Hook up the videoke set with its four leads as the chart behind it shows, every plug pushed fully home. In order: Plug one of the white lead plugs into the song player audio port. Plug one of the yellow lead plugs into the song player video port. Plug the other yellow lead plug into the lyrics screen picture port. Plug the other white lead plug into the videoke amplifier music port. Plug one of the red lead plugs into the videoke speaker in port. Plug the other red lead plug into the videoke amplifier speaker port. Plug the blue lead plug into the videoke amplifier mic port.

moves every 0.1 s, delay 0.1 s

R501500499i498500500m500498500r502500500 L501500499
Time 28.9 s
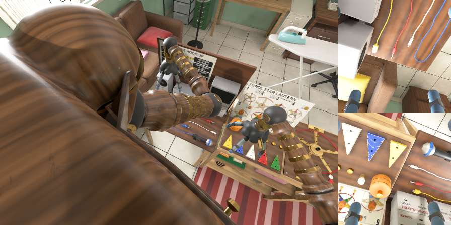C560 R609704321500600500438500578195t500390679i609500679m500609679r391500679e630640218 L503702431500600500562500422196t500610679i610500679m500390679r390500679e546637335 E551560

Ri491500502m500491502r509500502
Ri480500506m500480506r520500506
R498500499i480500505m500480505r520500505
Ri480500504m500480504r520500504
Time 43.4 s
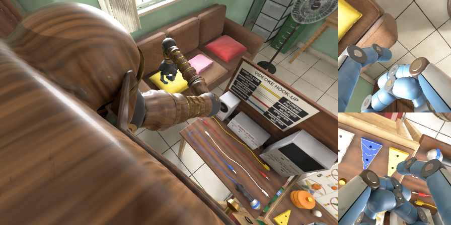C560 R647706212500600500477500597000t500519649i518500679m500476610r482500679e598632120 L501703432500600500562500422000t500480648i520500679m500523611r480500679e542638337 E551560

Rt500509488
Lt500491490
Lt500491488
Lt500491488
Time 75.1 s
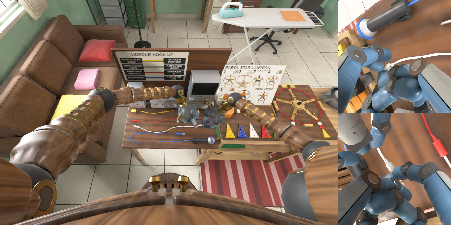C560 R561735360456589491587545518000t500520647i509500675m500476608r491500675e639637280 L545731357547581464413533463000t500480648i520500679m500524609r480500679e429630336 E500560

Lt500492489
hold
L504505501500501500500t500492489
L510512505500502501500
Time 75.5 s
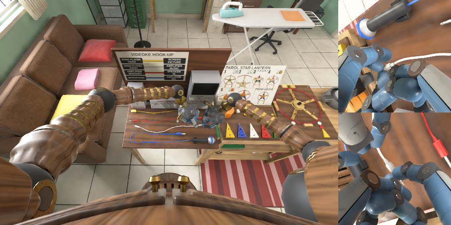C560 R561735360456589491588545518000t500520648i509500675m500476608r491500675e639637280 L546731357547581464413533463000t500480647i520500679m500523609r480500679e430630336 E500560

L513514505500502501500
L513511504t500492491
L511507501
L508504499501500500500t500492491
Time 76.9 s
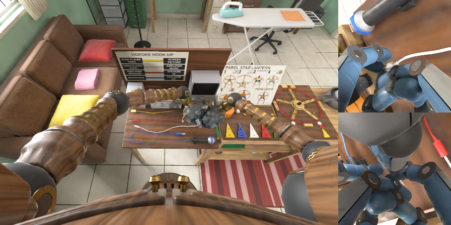C560 R561735360456589491588545518000t500520647i509500675m500476608r491500675e639637280 L553738359545581462412532465000t500480649i520500679m500524609r480500679e444632335 E500560

Lt500492489
hold
Lt500492488i492500499r508500499
Lt500492489
Lt500492490i492500499r508500499
Lt500492491i495500500r506500500
Li493500499r508500499
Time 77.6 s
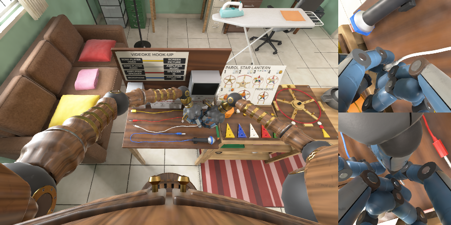C560 R561735360456589491588545518000t500520648i509500675m500476608r491500675e639637280 L553738359545581462412532465000t500480648i513500679m500524608r486500679e444632335 E500560

Lt500492491i492500498r508500498
Li491500498r509500498
Lt500492488i490499496r511499495
Lt500492489i489498495r513498494
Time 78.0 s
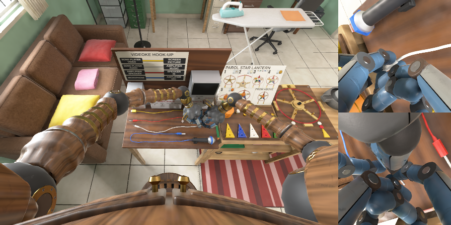C560 R561735360456589491588545518000t500520647i509501675m500476608r491501675e639637280 L553738359545581462412532465000t500480648i511501681m500523609r488501681e444632335 E500560

Lt500492488i491498494r511497493
hold
hold
hold
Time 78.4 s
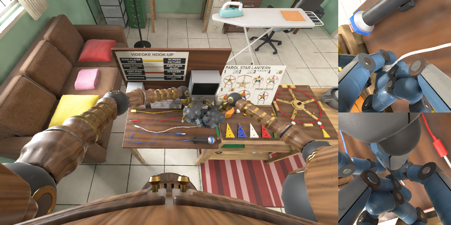C560 R561735360456589491588545518000t500520648i509501675m500476607r491501675e639637280 L553738359545581462412532465000t500479647i511500680m500524608r489500681e444632335 E500560

Rt500508491i508500501r492500501
Rt500508489
Ri508500501r492500501
Ri510500502r490499502 L499499499
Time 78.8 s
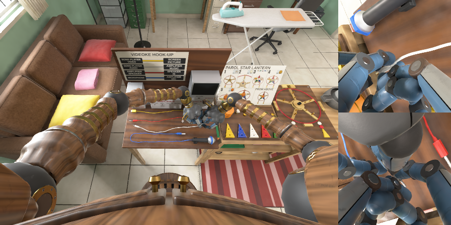C560 R561735360456589491588545518000t500521646i515501675m500476608r485501676e639637280 L553738359545581462412532465000t500480646i511498680m500524608r489498680e444632335 E500560

Ri506499503r494499503
Rr497499503
Rt500508491i500499502
Rt500508492
Rt500508492
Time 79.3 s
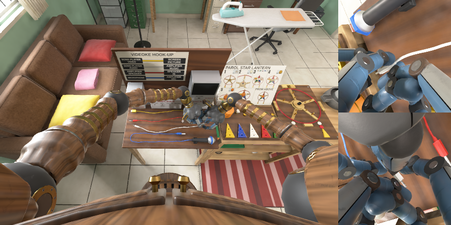C560 R561735360456589491588545518000t500520648i520500679m500476607r480500679e639637280 L553738359545581462412532465000t500480647i511498680m500524608r489498680e444632335 E500560

hold
hold
Rt500508488
hold
Rm500498505
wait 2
R498499498t500507491
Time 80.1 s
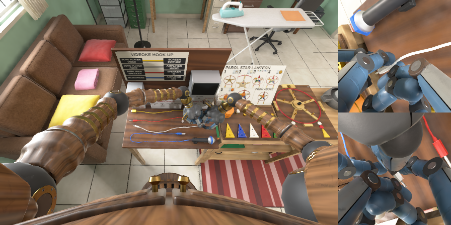C560 R561735360456589491588545518000t500521647i520500678m500476607r480500679e639637280 L553738359545581462412532465000t500480646i511498680m500524608r489498680e444632335 E500560

Rt500507492
R499499499
hold
R507492500500499500500t500508489
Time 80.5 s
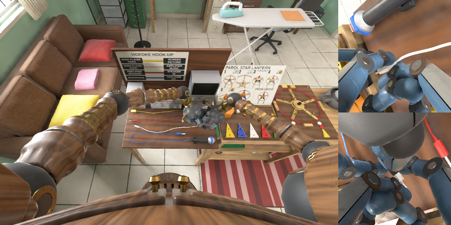C560 R561735360456589491588545518000t500520647i520500678m500477608r480500679e639637280 L553738359545581462412532465000t500480646i511498680m500524608r489498680e444632335 E500560

R521480502500498499500t500508488
R527476501502496497500t500508489 L499499500502496501500
R524481495504490494500 L499499502505489502500e485495504
R517486490506486491500t500507491 L498498504506484502500
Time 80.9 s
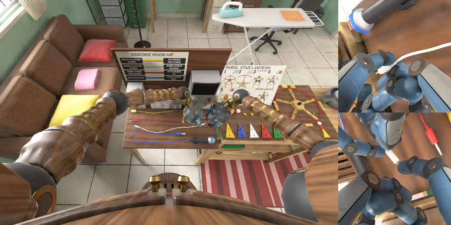C560 R571727360461592490588540526000t500521646i520500678m500476607r480500679e645630278 L553738360546583469414532459000t500479646i511498680m500524608r489498680e440631336 E500560

R515487489506486490500t500507491 L497498505506483503500
R514488489506486491500t500507491e513479503 L498498505507483503500
R515489489507485492500t500507492e513480500 L500498504507483504500
R516490488508485492500t500508492e513481496 L500498504506483504500
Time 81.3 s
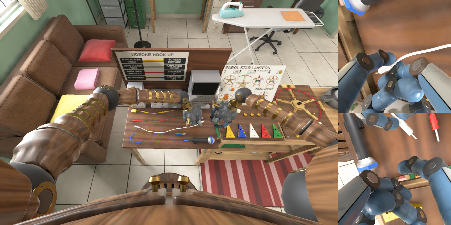C560 R578723356474596493585526546000t500520648i520500678m500476607r480500679e650624278 L553738363547587487424533444000t500480647i511498680m500524608r489498680e435628338 E500560

R516490487509486492500e513482492 L500499504505483504500
R516489487509486493500t500508488e513483490 L500498504505482505500
R516489487509486494500t500507489e513483487 L501498504504482505500
R516489487509486494500t500507489m500498505e513483484 L501499505504483506500
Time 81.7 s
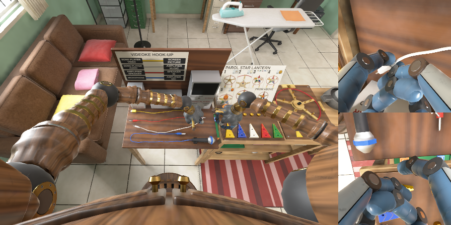C560 R586718351486599502574509567000t500521647i520500678m500477607r480500679e656615274 L553738366542591506439533428000t500480646i511498680m500524608r489498680e434624340 E500560

R516489487510486494500m500498505e513483480 L500499505504483506500
R517490486511486495500e513483476 L500499505504482506500
R517490486511487496500t500507491e513482473 L501499505504482507500
R512492489508490498500t500507492e509486478 L502499505503482507500
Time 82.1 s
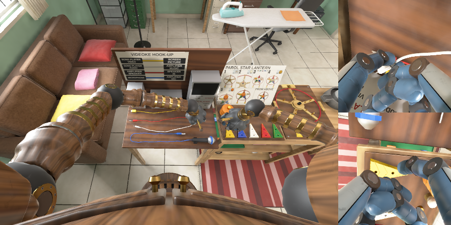C560 R595713346493598518556489582000t500521647i520500678m500476607r480500679e664605260 L554738370528593522459532414000t500480647i511498680m500524608r489498680e441627339 E500560

R505495494504495499500t500507492 L501500505502483507500
Rt500508492m500499506 L500500506502483507500
L500500507502482507500
R499499500t500508489 L499500511501483507500
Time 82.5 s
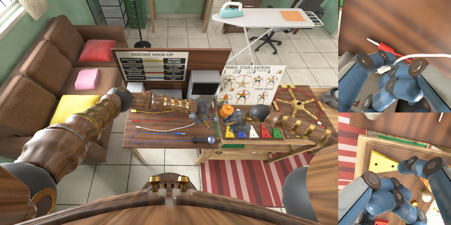C560 R596713345493597521552486584000t500521648i520500678m500477608r480500679e665604258 L554738374511595529480531407000t500480646i511498680m500524608r489498680e451629337 E500560

L495500516500484505500e527496499
Rm500498505 L492499520500486503500
L490499523501489502500
L491500518501493501500
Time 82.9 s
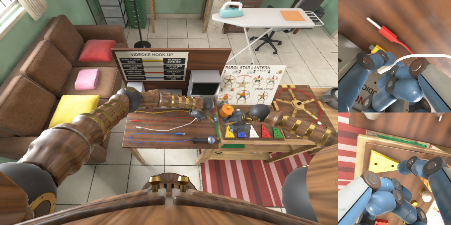C560 R596713345493597521552486584000t500521647i520500678m500476607r480500679e664604257 L550739383499595530499530405000t500480647i511498680m500524608r489498680e459628336 E500560

Rt500507491 L495499507
Rt500507492 L498499500
Rt500507492
hold
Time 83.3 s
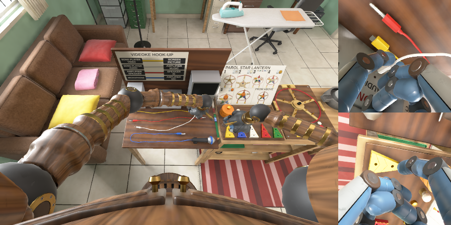C560 R596713345493598521552486584000t500521648i520500678m500476607r480500679e665604257 L550739385499595531501531405000t500480646i511498680m500524608r489498680e459628336 E500560

Rt500508489m500498505 L497499501
L494499503
L494499505
Rt500507490 L496499505
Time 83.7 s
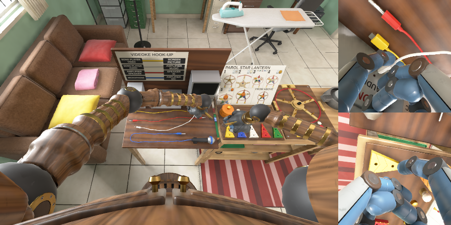C560 R596713345493597521552486584000t500521646i520500678m500476607r480500679e665604257 L548739387499595531501531405000t500479646i511498680m500524608r489498680e458628336 E500560

L497498504
Rt500507491 L498498503
Rt500507492 L499499503
Rt500507492 L499499504
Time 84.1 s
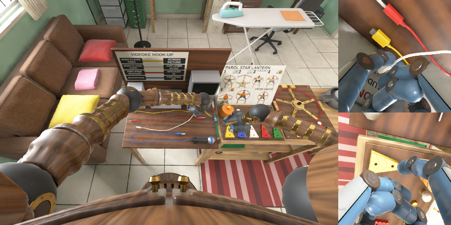C560 R596713345493597521552486584000t500521647i520500678m500476607r480500679e665604257 L548739389499595531501531405000t500480646i511498680m500524608r489498680e458628336 E500560

Rt500507492 L499498504
L499498503
Rt500508489
hold
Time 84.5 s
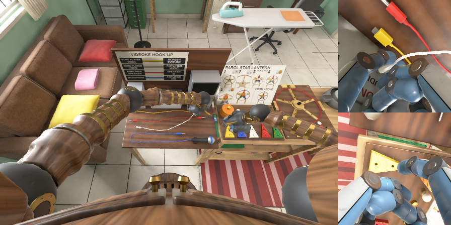C560 R596713345493597521552486584000t500521646i520500678m500476607r480500679e665604258 L548739390499595531501531405000t500480646i511501680m500524608r489500680e459628336 E500560

hold
Lt500492491i494499495r506500495
Lt500492492
Rt500507491 Li493498495r508499495
Rt500507491 Lt500492491i488497492r513498492
Rt500507492 Lt500492489i484496490r517498490
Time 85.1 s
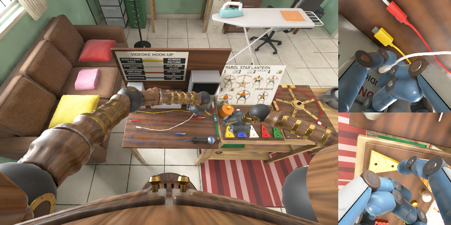C560 R596713345493597521552486584000t500521647i520500678m500476607r480500679e665604257 L548739390499595531501531405000t500480648i511501679m500523608r489501679e459628336 E500560

Lt500492489i483495489r517497489
Rt500508489
hold
Li491500496m500502505r509500496
